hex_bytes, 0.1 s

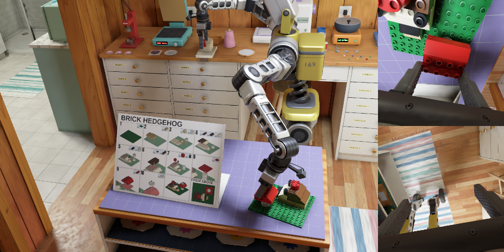R 20 790 2049, 0 100 0, 24 0 97, 110. L 183 933 1008, -29 94 18, -52 0 -85, 63. Base. Camera 1019, -4 55 84, 100 8 0

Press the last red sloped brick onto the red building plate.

8008008008008008000008047FF80B80080080085C800800800
